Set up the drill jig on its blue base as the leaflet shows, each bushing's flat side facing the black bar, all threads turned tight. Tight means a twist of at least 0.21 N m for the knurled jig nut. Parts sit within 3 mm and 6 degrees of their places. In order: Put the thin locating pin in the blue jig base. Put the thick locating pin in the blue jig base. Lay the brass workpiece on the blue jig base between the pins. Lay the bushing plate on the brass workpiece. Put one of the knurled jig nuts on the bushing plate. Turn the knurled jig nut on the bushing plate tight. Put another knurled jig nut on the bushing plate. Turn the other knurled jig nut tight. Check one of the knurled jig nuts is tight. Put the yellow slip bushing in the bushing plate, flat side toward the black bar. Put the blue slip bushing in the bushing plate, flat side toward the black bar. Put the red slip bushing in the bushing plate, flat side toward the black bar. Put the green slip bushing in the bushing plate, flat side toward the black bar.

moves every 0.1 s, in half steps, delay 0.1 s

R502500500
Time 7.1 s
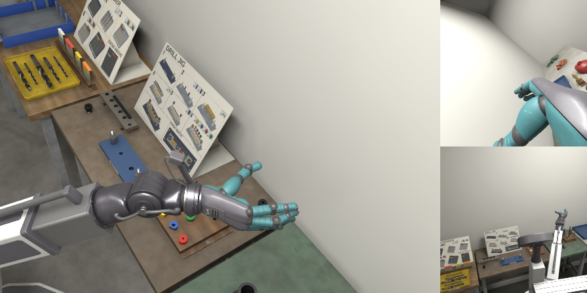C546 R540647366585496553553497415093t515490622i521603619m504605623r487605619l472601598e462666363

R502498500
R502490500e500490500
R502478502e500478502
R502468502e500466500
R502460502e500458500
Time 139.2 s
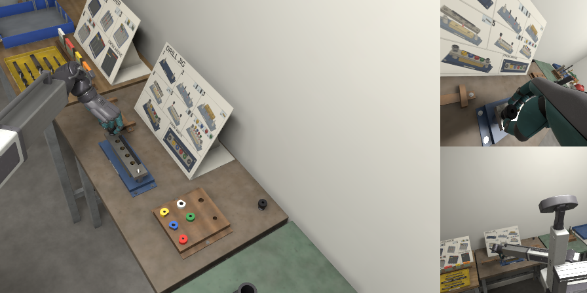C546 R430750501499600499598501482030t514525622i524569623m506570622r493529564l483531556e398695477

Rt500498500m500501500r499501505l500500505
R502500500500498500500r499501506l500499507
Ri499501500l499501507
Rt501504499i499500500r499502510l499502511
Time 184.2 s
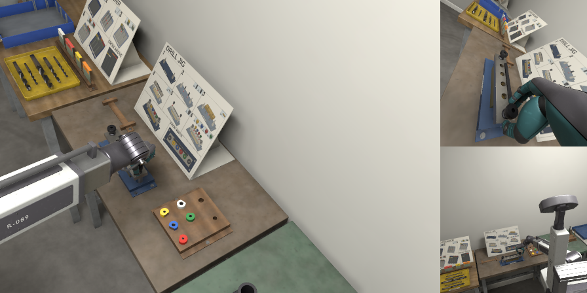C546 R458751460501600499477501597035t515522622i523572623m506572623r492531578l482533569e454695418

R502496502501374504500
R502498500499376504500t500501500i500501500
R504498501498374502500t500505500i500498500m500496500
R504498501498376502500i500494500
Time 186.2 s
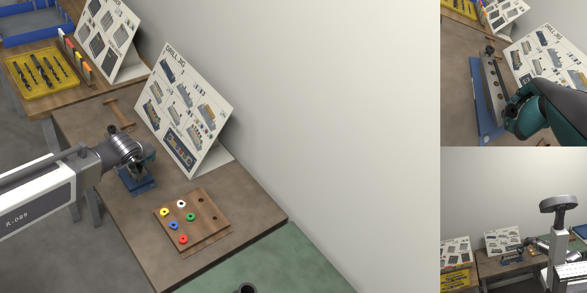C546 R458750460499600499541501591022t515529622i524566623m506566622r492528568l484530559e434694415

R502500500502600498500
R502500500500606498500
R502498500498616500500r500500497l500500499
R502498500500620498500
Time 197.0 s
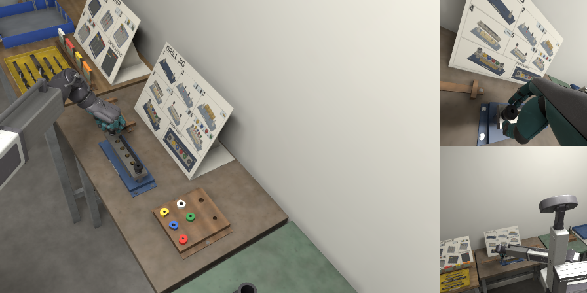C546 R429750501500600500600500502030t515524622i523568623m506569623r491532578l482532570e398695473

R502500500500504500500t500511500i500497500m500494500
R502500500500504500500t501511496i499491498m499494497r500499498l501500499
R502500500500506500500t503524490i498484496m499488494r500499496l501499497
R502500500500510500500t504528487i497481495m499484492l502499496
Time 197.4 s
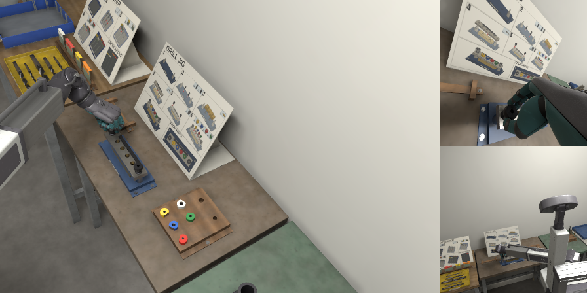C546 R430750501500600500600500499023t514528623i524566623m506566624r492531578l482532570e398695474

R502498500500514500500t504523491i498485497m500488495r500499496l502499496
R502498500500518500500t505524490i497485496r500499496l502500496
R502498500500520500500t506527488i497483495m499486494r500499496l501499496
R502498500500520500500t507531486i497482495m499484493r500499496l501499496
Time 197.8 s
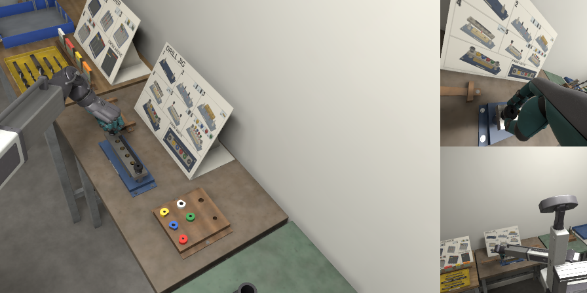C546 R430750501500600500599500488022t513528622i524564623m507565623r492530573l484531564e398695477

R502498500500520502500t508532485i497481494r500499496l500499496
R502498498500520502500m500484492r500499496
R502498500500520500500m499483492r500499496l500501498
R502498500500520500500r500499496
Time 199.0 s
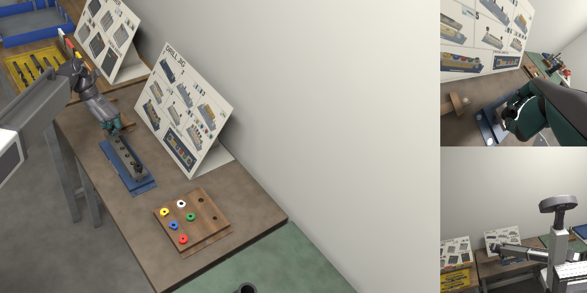C546 R430750501500600500587500451020t512529621i525563623m506565623r492528565l483531557e400696487

R502498498500508502500
R502498498500508502500
R502498498500508500500
R502498498500508500500
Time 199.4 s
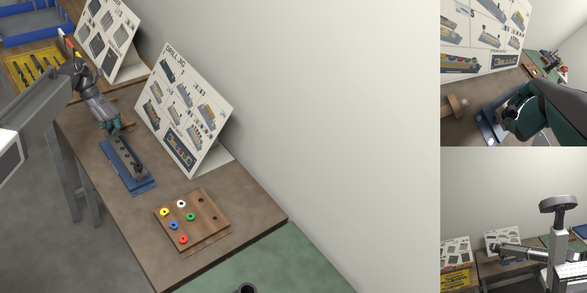C546 R430750502500600500585500447021t513529621i524564623m505565623r492528564l483531557e400696489

R502498498500508500500
R502498498500508500500
R502498498500508500500
R502498498500508502500
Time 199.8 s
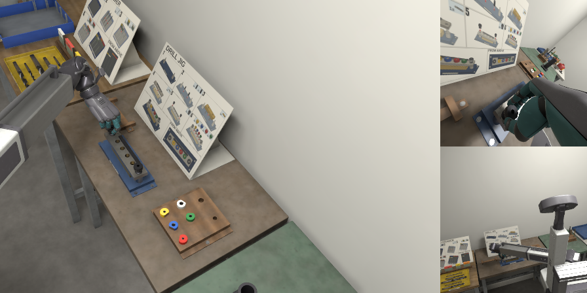C546 R430750502500600500582500443021t513529621i524564623m505565623r492528564l483531557e401696490

R502498498500508502500
R502498498500508500500
R502498498500508500500
R500498498500508500500
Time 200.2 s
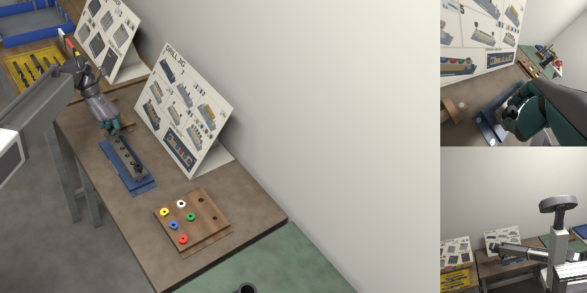C546 R430750502500600500579500439021t513529621i524563623m505565623r492528564l483531557e401696491

R500498498500508500500
R500498498500508500500
R502498498500508502500
R502498498500508502500
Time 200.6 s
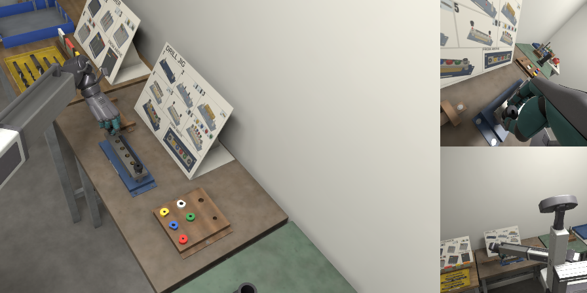C546 R430750502500600500576500436021t513529621i524563623m505565623r492528564l483531557e402696492

R500498498498508500500t512532485
R502498500500500500500
hold
R502498498
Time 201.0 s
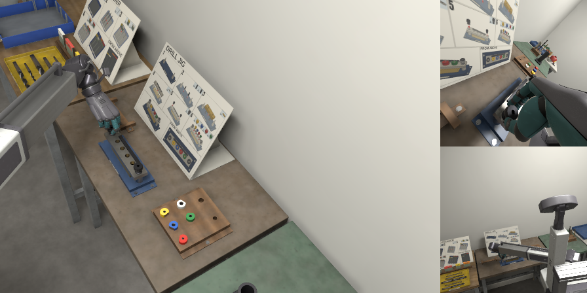C546 R430750502500600500576500435021t514529621i523563623m505565623r492528564l483531557e402696492

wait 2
Rt510528488i497483495m500486494
Rt504512497i499493499m500494498r500500499
R502496498t500499500i500501500m500501500r500500501l500500501
R502494498r499500500l500500499
R502476498i500501500r500500499l500500499
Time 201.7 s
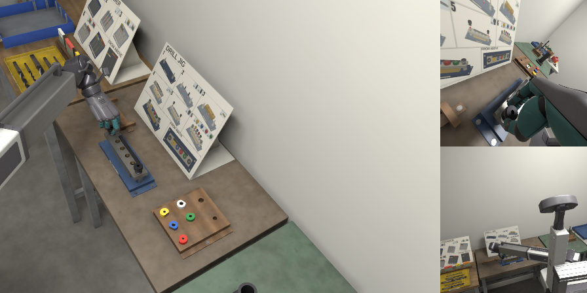C546 R430750501500600500576500435025t513526622i524565623m505567623r492528565l483531557e402695492

R505456495t501500500i500501500m500501500r500500499l501500500
R518446475500498500500t500499500i500502500m500502500l500500501
R534452448t501495500i500506500m500506500r500500503l500501504
R552462417500496500500i500507500m500506500r499501509l500500508
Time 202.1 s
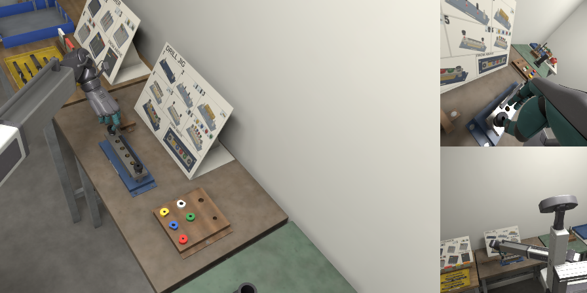C546 R433740496500600500576500435029t514525622i524568624m505569623r492528565l482531557e405687487

R565476397500496500500m501504500l500500510
R574486387500494500500l500500505
R578494389500494500500r500501503l500500505
R578504391498496500500r500501503l500500504
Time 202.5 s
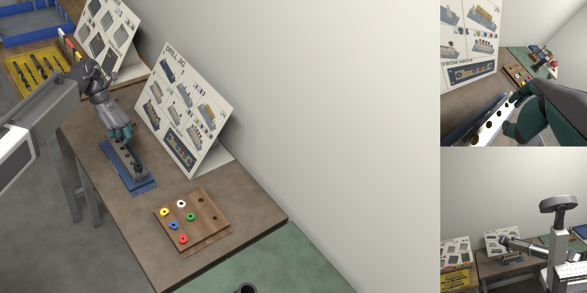C546 R447737474499600501579501438036t515522622i524573623m506573623r492530574l482531566e416684464

R580510388498496500500r500501503
R580518392498494498500r500501502l500501502
R584524392500494498500l500501502
R583532396500496498500r500501501
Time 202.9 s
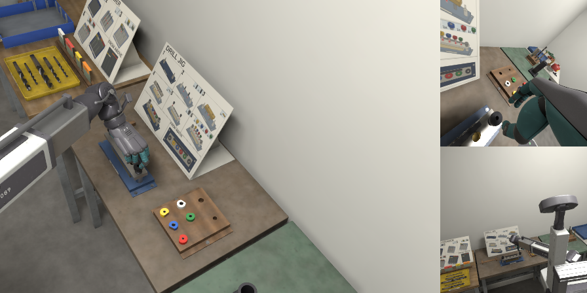C546 R463740452499600500581501441036t515522622i524573623m506573623r492531577l482532569e428686442

R582540400498496500500l500501502
R577552409498496500500
R567560421
R548562442500498498500
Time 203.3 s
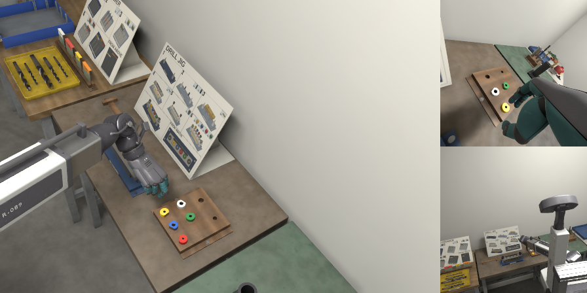C546 R478750432499600500582501443036t515522622i524573623m506573623r492532578l482532571e439694425

R529552467
R514532488
R506512497
hold
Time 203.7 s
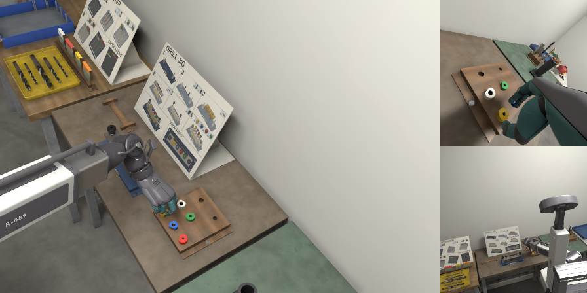C546 R481757428500600500583500444036t515522622i524573623m506573623r492532578l482532571e442700421

hold
hold
R504510499
R504522501
R504526501
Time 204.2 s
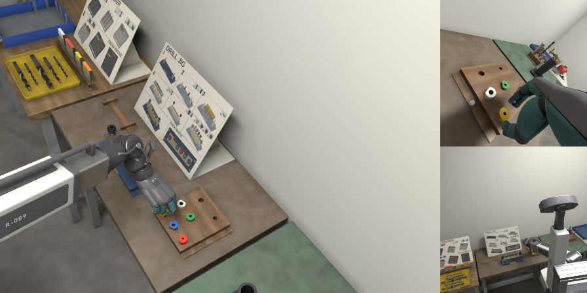C546 R481760428500600500583500444036t515522622i524573623m506573623r492532578l482532571e442702422

R504524501
R502518500
R502512500t500502500i500495500m500498500
R502506500t500505500i500492500m500495500
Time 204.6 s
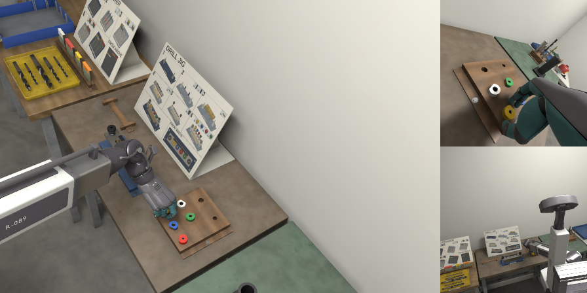C546 R482763428500600500583500444035t515522622i524572623m506573623r492532578l482532571e442706422

Rt500508500i500491499m500492500
R502502498t500510500i500491499m500490500
Rt500509500i500498500m500495500
Rt500498500m500495500
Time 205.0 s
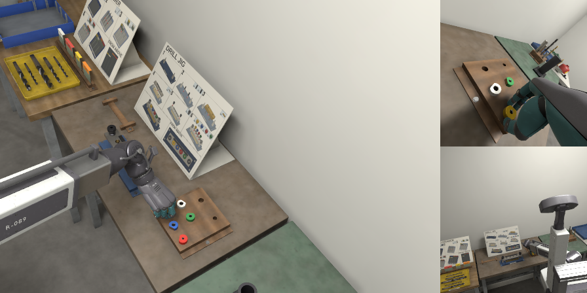C546 R482764428500600500583500444021t515529623i525566623m506564623r492532578l482532571e442706422

Rt501508497i498494499m500497498r500499498l501500499
Rt502516494i498489497m499492496r500499496l501499496
R502500500t503523491i498487497m499490495l502499496
R502496500r500499496l502499496
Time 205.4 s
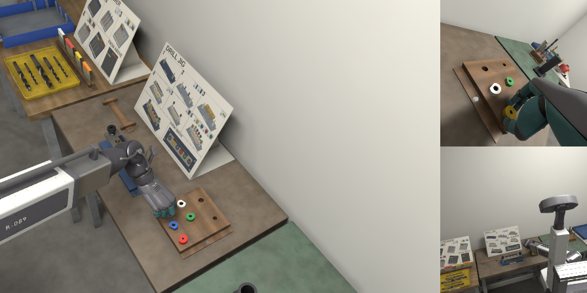C546 R482764428500600500583500444019t515529622i524564623m506562622r492531575l482531567e442706422

R502476500t502522492i498487497r500499496l502500496
R502452500500498500500i498486496r500499496l501499496
R497428505500492500500r500499496l501499496
R491414518500480500500r500499496l501499496
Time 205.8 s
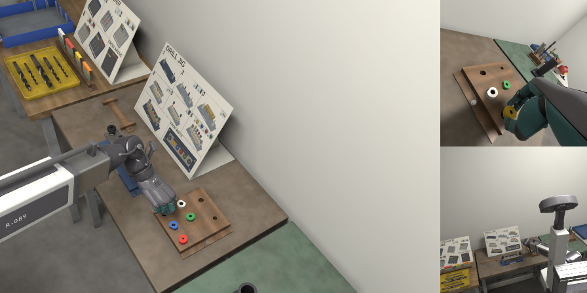C546 R481755429500600500584500446019t514529622i524564623m506562622r492530571l484530562e442699422

R473412545500456500500i498487497r500499496
R457424572500434500500r500499496l500500498
R445440590500418500500r500499496
R441454600500410500500
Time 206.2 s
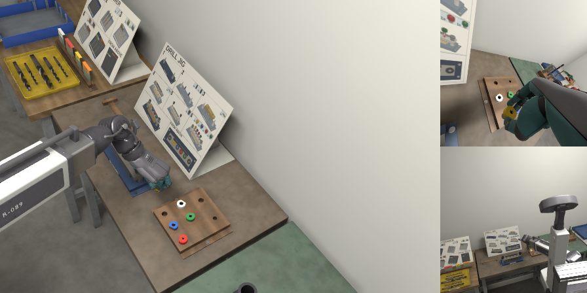C546 R473739442500600499599500484019t514529622i524564623m506562622r492528567l483530558e432685422

R436468607502408502500r500500497l500501499
R434478609502414502500
R430488608502420502500
R427498604502428502500r500501497
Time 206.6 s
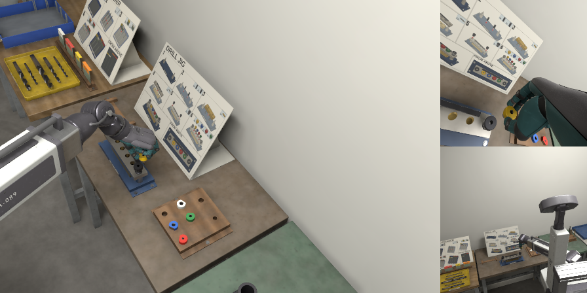C546 R460734464500600498590501544019t514529622i524564623m506562622r492528565l483531557e425681427

R421510601502440502500
R418522596502454502500
R418538586502472502500
R428550572
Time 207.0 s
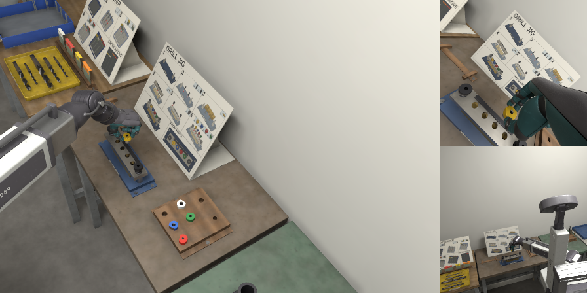C546 R443738484501600498570501571019t514529622i524564623m506562622r492529564l483531557e417684439

R449554550
R472548531
R490528512
hold
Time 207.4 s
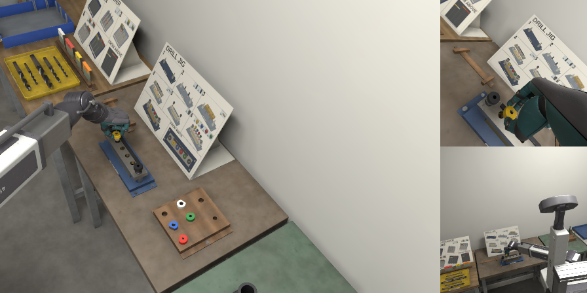C546 R435747492500600499570501572019t514529622i524564623m506562622r492529564l483531557e411692446

R502500500
hold
R504500499
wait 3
R502500500502500500500
R502500502504500501500
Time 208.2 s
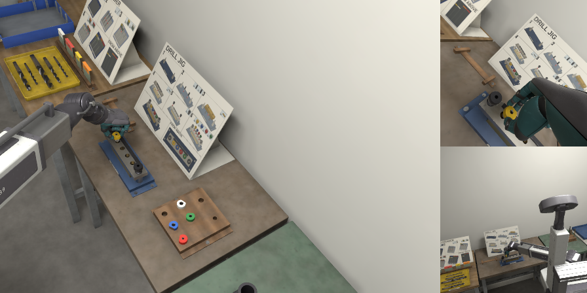C546 R436748492500600499570500572019t514529622i524564623m506562622r492529564l483531557e411693446

R502502502
R504504501
R504506499
R502508500
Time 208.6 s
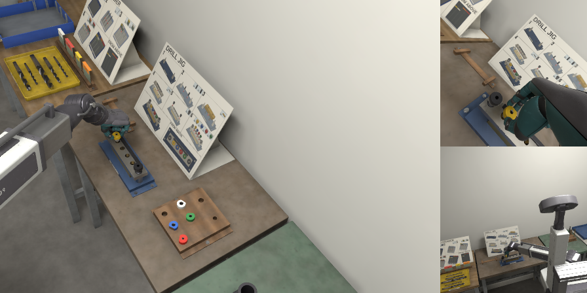C546 R436748492499600501570500572019t514529622i524564623m506562622r492529564l483531557e412694446

R502510500
R502510500
R502510498
R502508498
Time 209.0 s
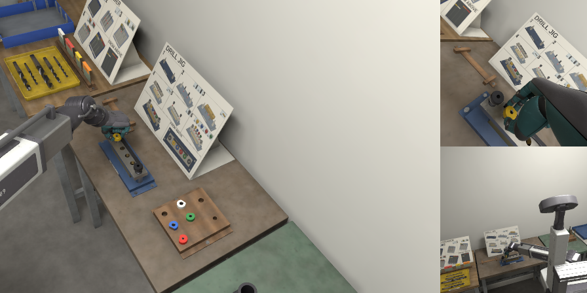C546 R436750493499600501570500572019t514529622i524564623m506562622r492529564l483531557e412695446

R502508500
R502508500
R502506500
hold
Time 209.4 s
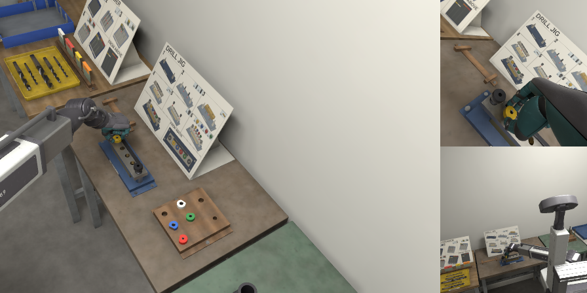C546 R436752492500600501570499572019t514529622i524564623m506562622r492529564l483531557e412697446

hold
R502502500502500498500t502512497i499493499m500496499r500500499
R502502498503500495500t500501500i500501500m500501500r500500499l500500499
R502502498503500495500t500500499r499500500l499500500
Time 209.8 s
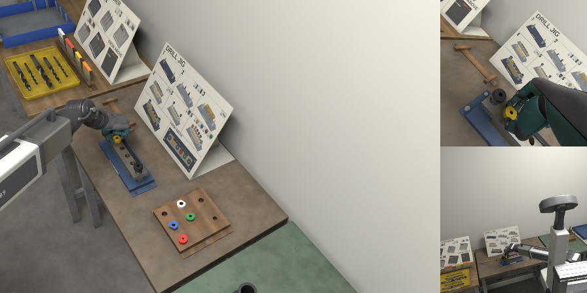C546 R435752492501600502570497572020t514528622i524564623m506562622r493529564l483531556e411697445

R502500500503500495500t500500499i500501500r499500500l500500501
R507500503503500495500i500501500m500501500r500500501l501500501
R509500505t500499500i500501500m500502500r501500500l501500500
R511500504502500498500t500496500i500505500m500505500l501500501
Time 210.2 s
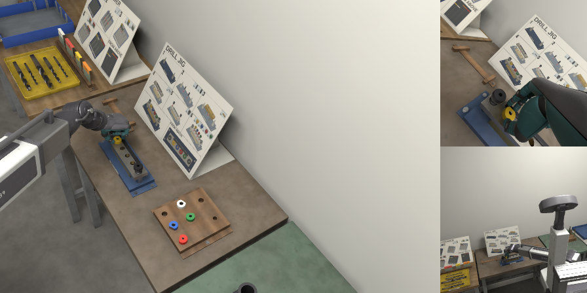C546 R436753493504600504570494572025t514525622i524565623m506564622r493529565l483531557e410698445

R511500506t501494500i500511500m500508501r500500503l500501504
Ri499507500m500507501r499501510l500501506
Rl500501510
R504500499l499501507
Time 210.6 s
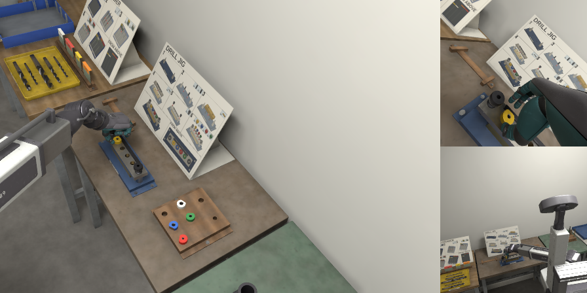C546 R437753494505600505570493572040t515518622i524574623m506572623r492530573l483532563e411698446

Rt501502500r499502505l499501506
Rm500501500r499501503l500501502
Rt500503500l500500502
Rt500504500r500500501
R499498496
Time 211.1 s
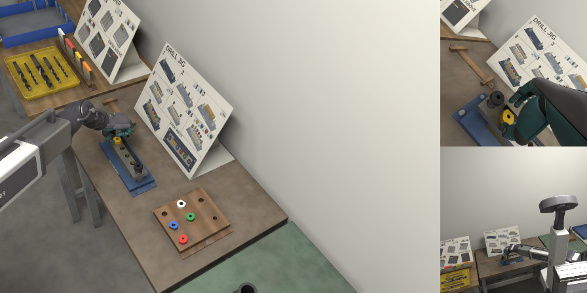C546 R437753494505600505570493572040t515518622i523574623m506573623r491531578l482532569e411698446

R497494492t500504500i500499500l500500501
R501482492500502502500t500504499l501500502
R508468487500510502500t500502500
R523464468500532502500
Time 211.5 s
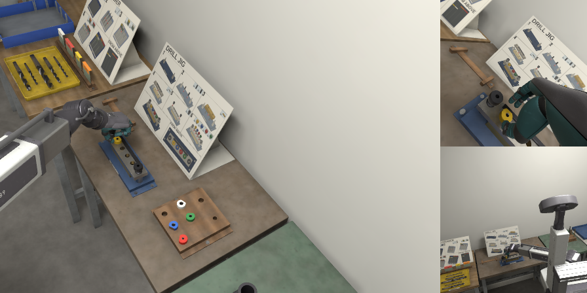C546 R437749492505600505572493570036t515523622i523573623m506573623r491531578l482532570e410695444

R540466447501556504500
R554474429503576506500
R564478415503590506500
R567486411501592504500
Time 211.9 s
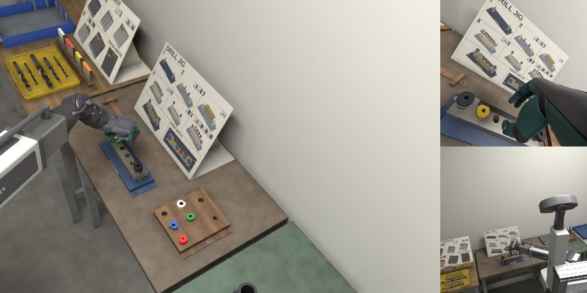C546 R447743479503600505596496527036t515522622i523573623m506573623r491531579l482532570e412690441

R569492410499594504500
R569496408499596504500
R569498408499596504500
R569500408499596504500
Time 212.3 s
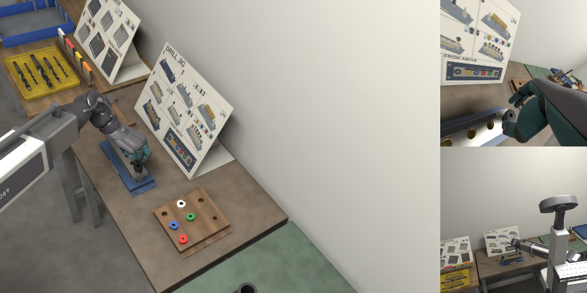C546 R460742460502600504592499461036t515522622i523573623m506573623r491531579l482532570e422688442

R569504408497596505500
R569508408497594505500
R568514406497594505500
R570520404497596505500
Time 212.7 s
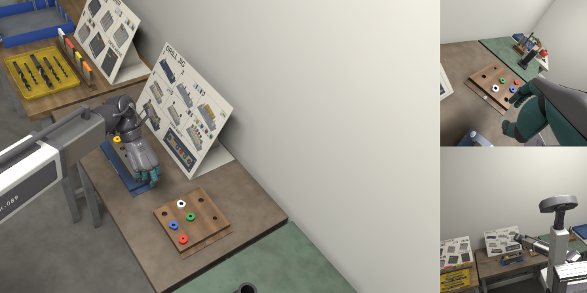C546 R473743441501600502548501412036t515523622i523573623m506573623r491531579l482532570e443689441

R570528404497594505500
R568540406496588503500
R562550415496576503500
R547552436498554502500
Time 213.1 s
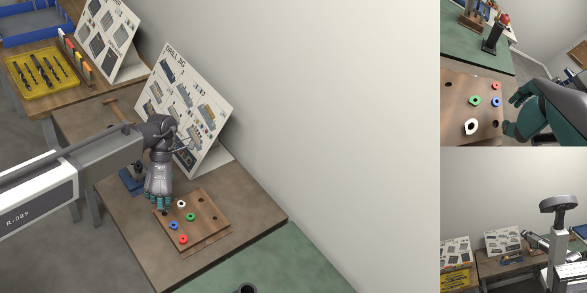C546 R486751422500600500488500401036t515523622i523573623m506573623r491531579l482532570e469696432

R529544463498528502500
R513528482500510500500
R503510495500502500500
hold
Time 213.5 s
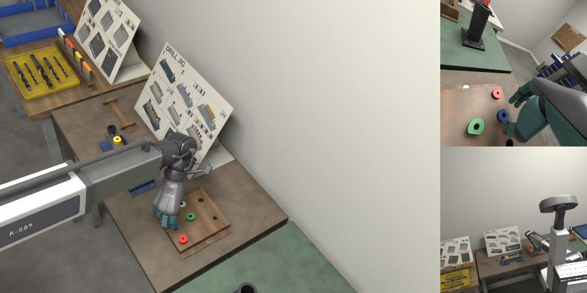C546 R489757417499600500475500403036t515523622i523573623m506573623r491531579l482532570e475701428

hold
hold
R504510499
R504522501500498500500
R504528501
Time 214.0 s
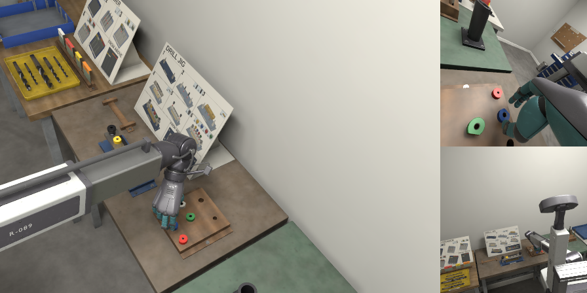C546 R490759417499600500476500403036t515523622i523573623m506573623r491531579l482532570e475703428

R504524501
R504518499
R502512500t500502500i500494500m500498500
Rt500506500i500491500m500494500
